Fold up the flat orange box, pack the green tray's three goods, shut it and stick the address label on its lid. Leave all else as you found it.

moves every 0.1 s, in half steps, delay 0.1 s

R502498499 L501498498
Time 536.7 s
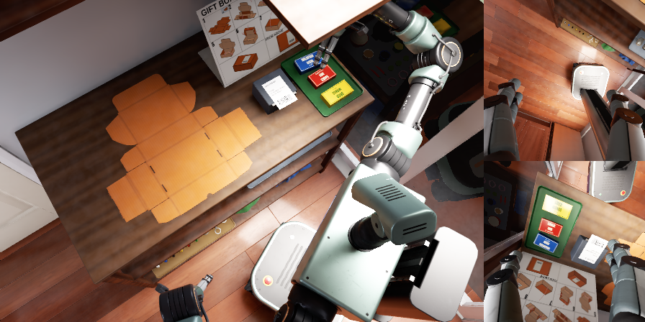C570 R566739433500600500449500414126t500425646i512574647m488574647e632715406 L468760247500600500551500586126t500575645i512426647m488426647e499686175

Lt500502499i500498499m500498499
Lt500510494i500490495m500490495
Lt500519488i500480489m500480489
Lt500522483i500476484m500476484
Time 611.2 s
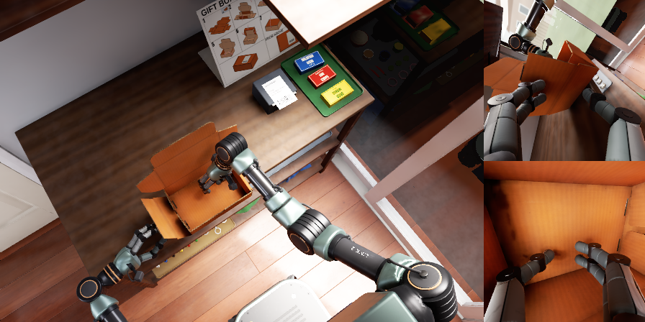C570 R475800340472594482422466447031t500476644i512524646m488524646e546754293 L437786297571518568510593464056t500537645i512463647m488464647e452769204

L523482544503512534500i500499500
L527488547503512536500
L529494545503510536500
L530502543503508536500i500501500
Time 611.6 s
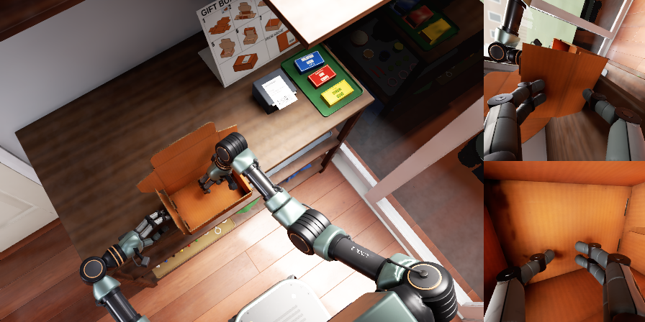C570 R475800340472594482422466447030t500476644i512524646m488524646e546754293 L442783306570535562483593466056t500537645i512462647m488464647e454768212

Rt500483505 L530508541503508536500i500501500
L527512536499506535500
L523514529493504533500i500501500
Rt500483504 L519516522485502533500
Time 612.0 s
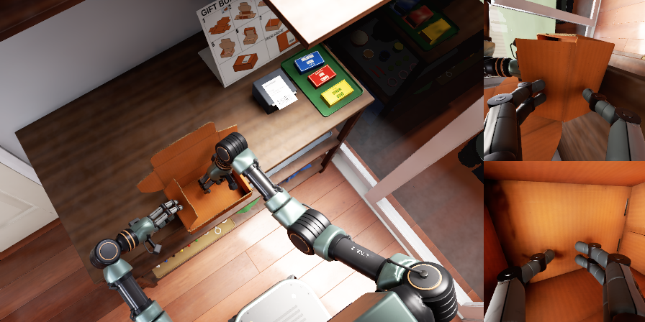C570 R475800340472594482422466447030t500477645i512524646m488524646e546754293 L447785314562552559458585469056t500537645i512463646m488464647e460768219

L515516514481500530500
L508512508486500519500
hold
hold
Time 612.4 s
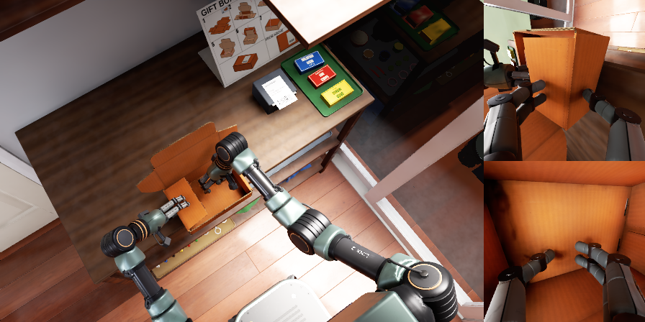C570 R475800340472594482422466447030t500477645i512524646m488524646e546754293 L449788316552567552444574462056t500537645i512463646m488464647e464768223

hold
Rt500483503 L503508505489502511500t500492500i500501500m500508500
L504516507477504525500t500488500i500501500m500512500
L504516507471504529500t500489500i500500501m500508500
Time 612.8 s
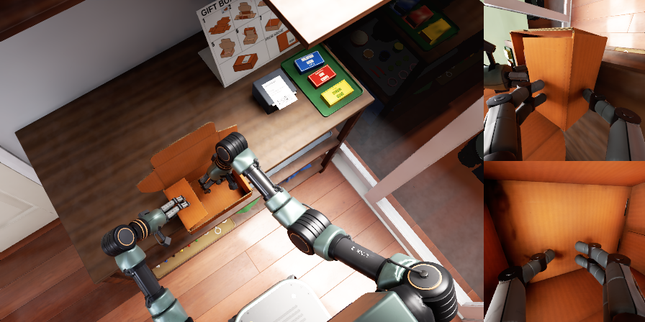C570 R475800340472594482422466447030t500477645i512524646m488524646e546754293 L450789316549572548440568459051t500533645i512463646m488467647e466767227

L504516507469504529500t500498499i500504500m500504499
L506518508470504527500t500501499
L506520508470504527500t500497499i500509499m500507499
L505520505470504527500m500505499
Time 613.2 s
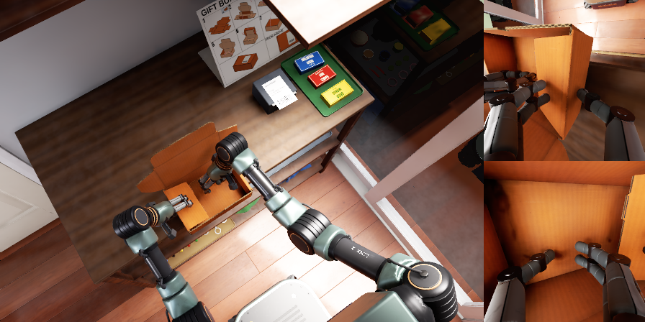C570 R475800340472594482422466447030t500477644i512524646m488524646e546754293 L450792316533589530426545449043t500529645i512466647m488470646e472763237

L503522505470504527500m500505500
L503526505472502526500
L503528503473502522500t500497500i500502500m500504500
L501526502478502519500i500502500
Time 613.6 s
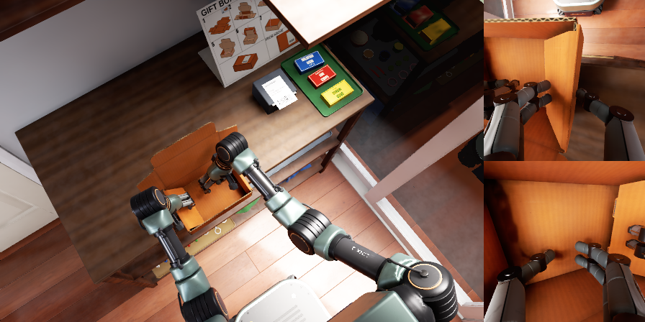C570 R475800340472594482422466447029t500477644i512524646m488524646e546754293 L450796317516598510419519444036t500525644i512472646m488474646e478758245

Rt500482504 L499524502484500514500t500496500i500503500m500505500
L499522502t500495499i500504499m500505499
L498520499498500501500t500494498i500504499m500506499
L500516500t500493498i500504499m500506499
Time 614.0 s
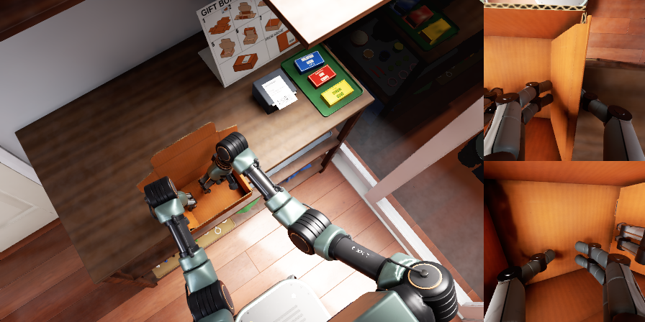C570 R475800340472594481422466447030t500477644i512524646m488524646e546754293 L450800317508600501418507443030t500523644i512475646m488477645e480756247

Lt500493499i500504500m500506500
Lt500493499i500504500
Lt500491498i500504499m500506499
Lt500490497i500505498m500508498
L501508502t500489497i500506499m500509498
L501508502501500498500t500488497i500506499
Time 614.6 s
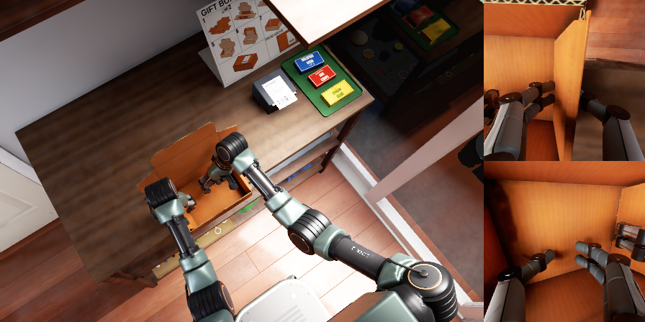C570 R475800340472594482422466447030t500477644i512524646m488524646e546754293 L450800316508600501418507443024t500521644i512479645m488479645e480756247

L497508497508500492500t500487496m500510498
L491508494517500484500i500507498
L489508493520498479500t500486495i500509497m500512497
L489508493520498479500t500487495i500511496m500515495
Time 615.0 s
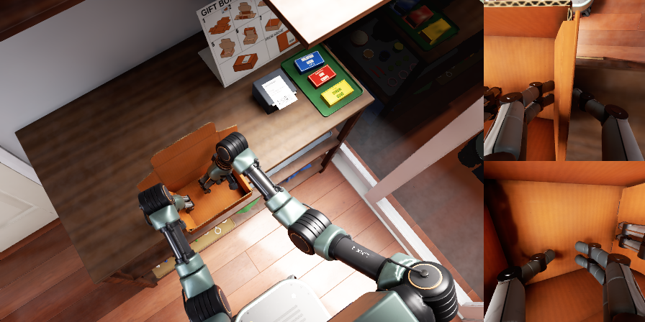C570 R475800340472594481422466447030t500477644i512524646m488524646e546754293 L449800316515599509419517444022t500518643i512479646m488479646e478759244

L489508493522498479500i500513496m500517495
Rt500481504 L491506494522498481500t500489496i500515495m500519493
L495502496514498487500
L496502499t500489497i500515495m500519493
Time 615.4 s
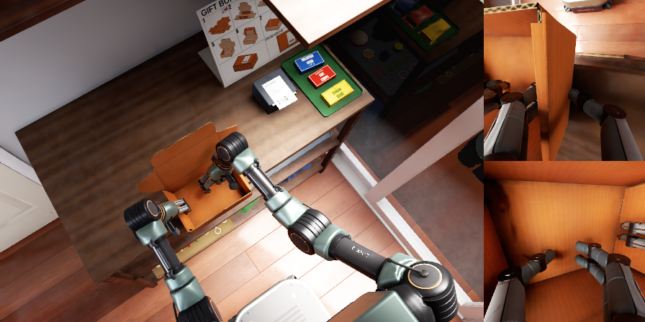C570 R475800340472594481422466447030t500477644i512524646m488524646e546754293 L448801315528593524423536447013t500512641i512482645m488482646e473764236

Lt500489497i500514495m500518493
Lt500488496i500514495m500517493
Lt500487495i500513495m500517493
L501500502503500497500t500486494i500511496
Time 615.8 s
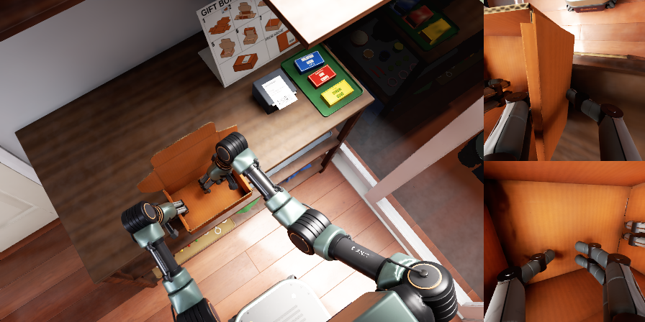C570 R475800340472594481422466447030t500477644i512524646m488524646e546754293 L447801315528593524424537447005t500510642i512488644m488488645e472764235

L500500500508500492500t500485494i500512496m500516494
L500500500509498490500t500484493i500513495m500516493
L500500500506498493500t500483492i500514493m500518491
L501500502503500497500t500482491i500516492m500520490
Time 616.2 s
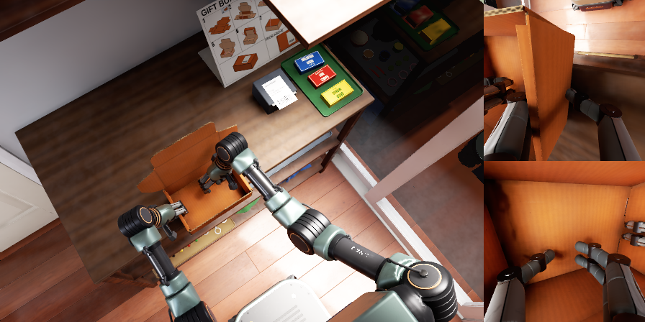C570 R475800340472594481422466447030t500477644i512524646m488524646e546754293 L447801314533590529426543448004t500509642i512488645m488488646e471765233

hold
hold
R504480499 L505502505484502514500
R504436499 L506502510472504528500
R507402504498502506500t500491501 L500502516478502521500i500517492m500521490
